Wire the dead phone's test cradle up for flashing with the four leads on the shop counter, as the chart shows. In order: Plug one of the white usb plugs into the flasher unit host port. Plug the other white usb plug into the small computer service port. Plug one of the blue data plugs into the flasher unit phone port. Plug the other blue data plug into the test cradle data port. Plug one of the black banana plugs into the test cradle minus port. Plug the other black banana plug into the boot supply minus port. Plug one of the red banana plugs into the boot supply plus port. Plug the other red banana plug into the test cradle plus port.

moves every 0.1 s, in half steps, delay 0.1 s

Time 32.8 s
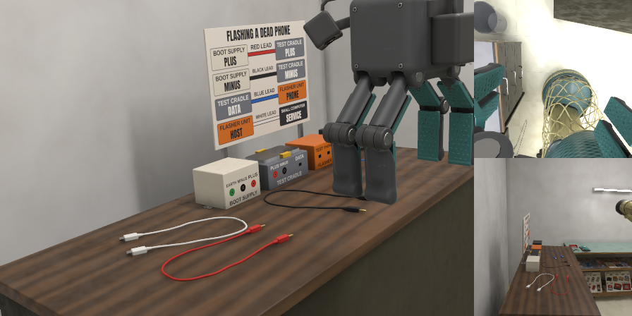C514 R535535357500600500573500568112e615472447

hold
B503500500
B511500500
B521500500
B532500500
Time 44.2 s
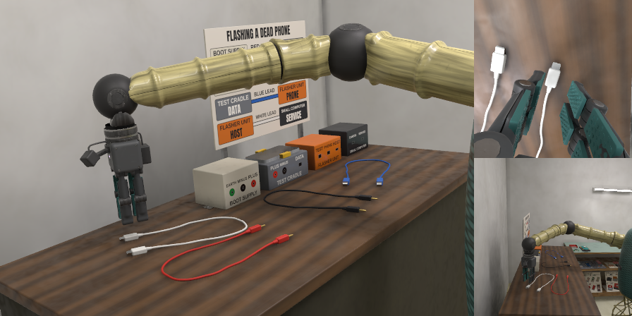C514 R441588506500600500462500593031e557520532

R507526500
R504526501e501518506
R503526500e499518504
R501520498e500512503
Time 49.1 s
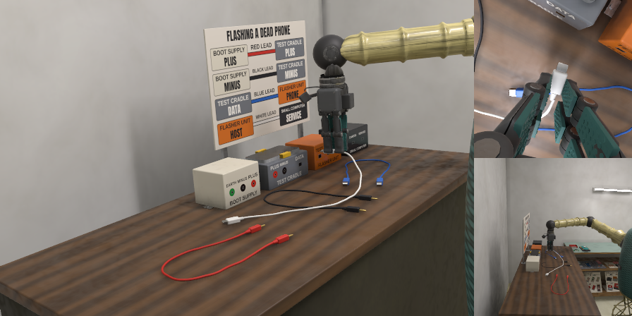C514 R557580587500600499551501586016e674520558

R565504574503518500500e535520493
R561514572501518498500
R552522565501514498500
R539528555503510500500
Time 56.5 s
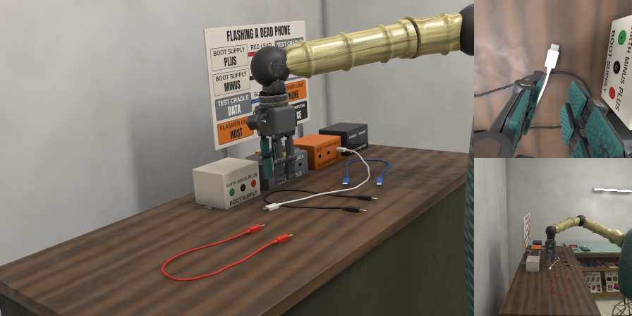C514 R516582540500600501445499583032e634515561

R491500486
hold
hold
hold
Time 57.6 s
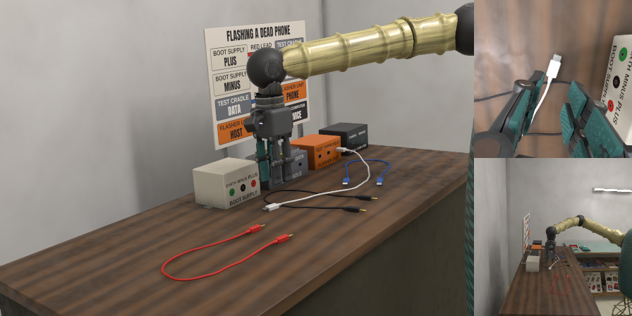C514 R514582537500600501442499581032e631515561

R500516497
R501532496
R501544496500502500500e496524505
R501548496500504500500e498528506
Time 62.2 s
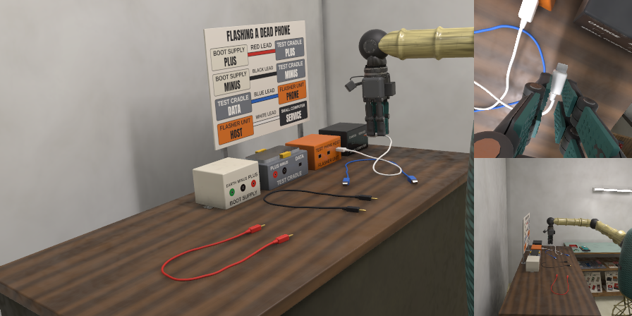C514 R593580627500600498556501583016e688526554

R530528554503518500500
R518528540501510498500
R509522529
R504514515
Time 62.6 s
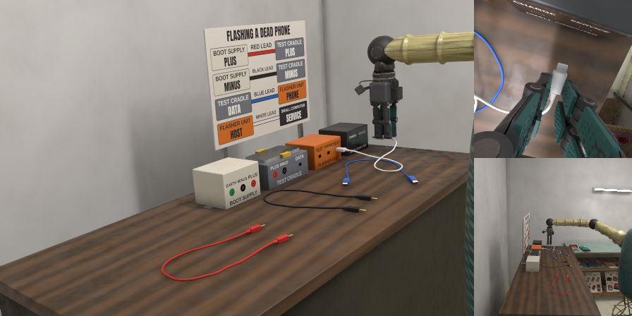C514 R601586639500600499566501575016e686527555

R501506506503500500500
R499502502
hold
hold
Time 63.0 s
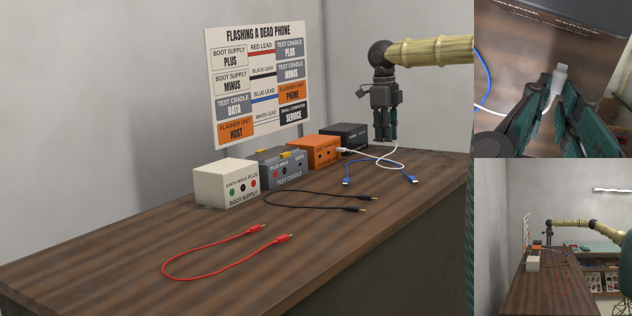C514 R601588642501600500566500575016e685528556

hold
hold
hold
R500496497
hold
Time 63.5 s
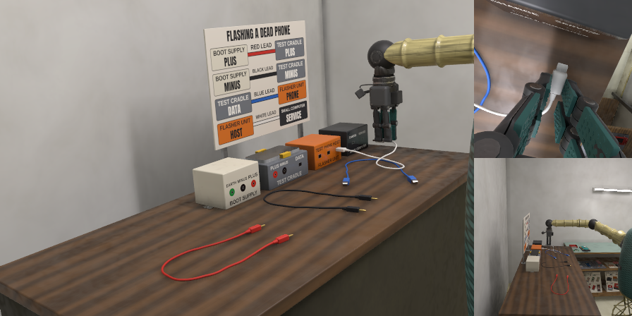C514 R601588642501600500566500575016e685528556

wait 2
R497498498
hold
R491498506e489504505
R478498516e473504510
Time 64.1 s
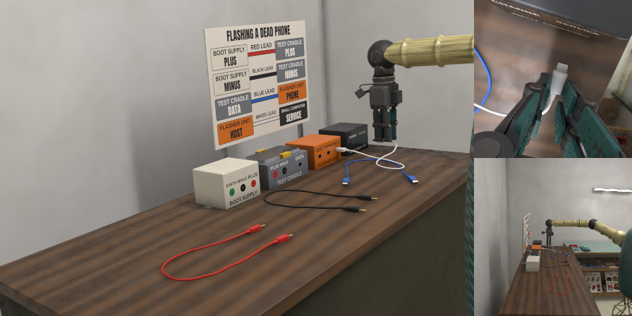C514 R601588641501600500566500575016e685528556

R472500522
R470500520
R477498518
R482496514
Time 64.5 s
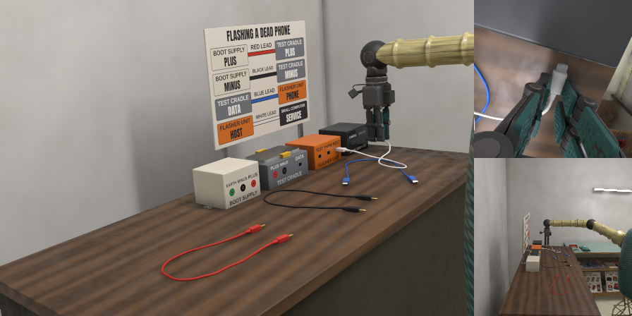C514 R596588646501600499566500575016e678528558

R487498511
R490498507
R492498504
hold
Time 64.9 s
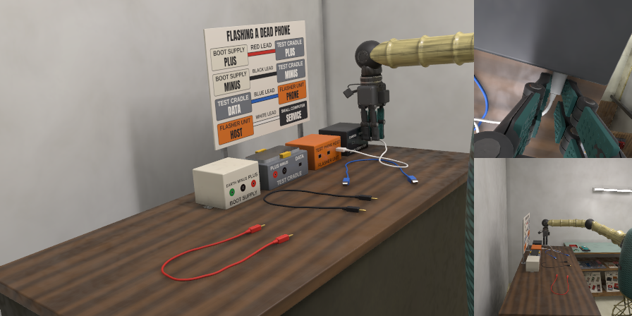C514 R594588648501600499566500575016e674527559

hold
hold
R492498504
R490498507
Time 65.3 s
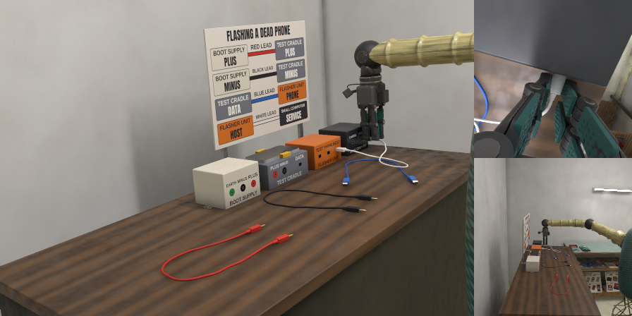C514 R593588648501600499566500575016e673527560

R487498508
R486500509
hold
hold
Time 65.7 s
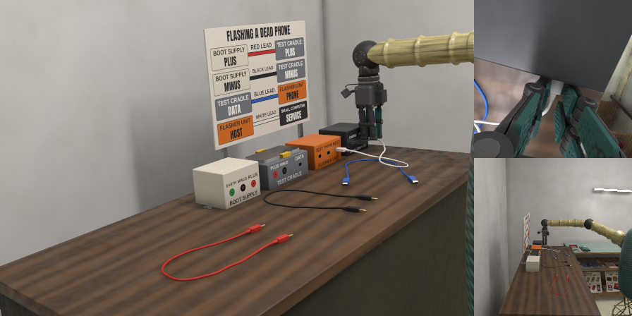C514 R592588649501600499566500575016e671527560

R496498502
R498498499
R500498497
R501498496
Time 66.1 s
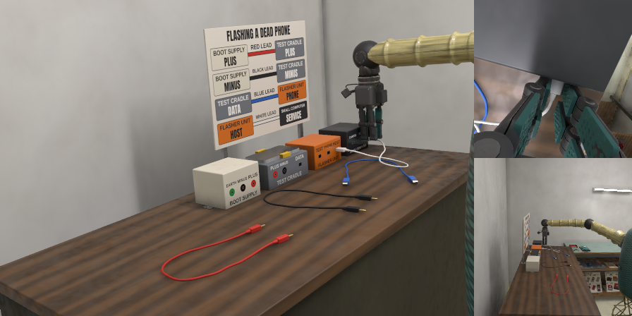C514 R592588649501600500566500575016e672527560

hold
hold
R497498498500500500516
hold
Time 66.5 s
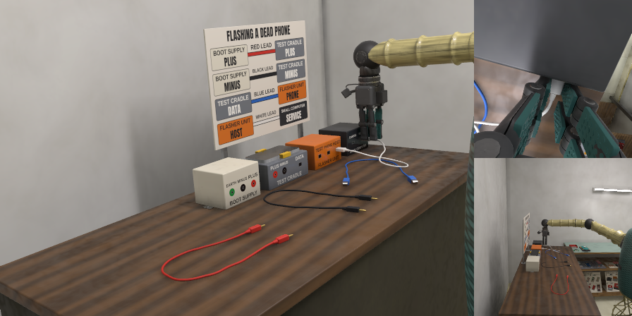C514 R592588649501600500566500575016e673527560

hold
hold
hold
hold
hold
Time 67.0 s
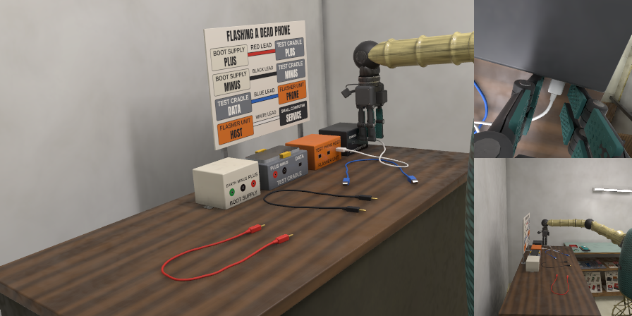C514 R592588649501600500566500575032e673527560

R501482496
R504464491500498500500e510496497
R504456481500490500500
R501458471500480500500
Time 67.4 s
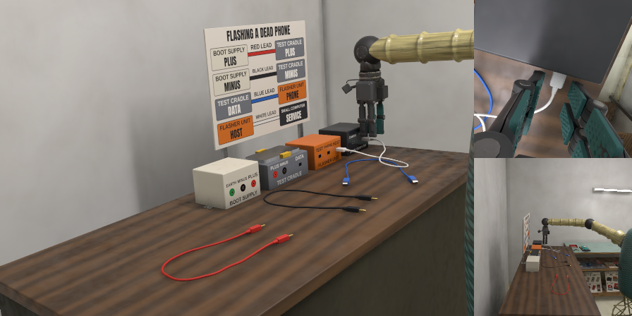C514 R593583648500600500565500576032e674526559

R493466458500470500500
R487476446498460499500
R479486433498450499500
R469492423499444502500e529504491
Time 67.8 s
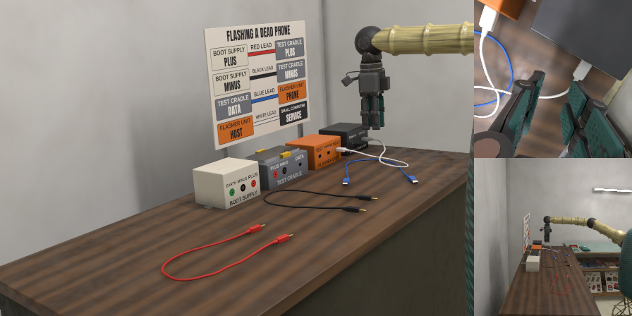C514 R591577638501600500544499590032e679524557

R463496419499440502500e521510495
R460500416498436499500
R457506417498434499500
R454506417497434500500
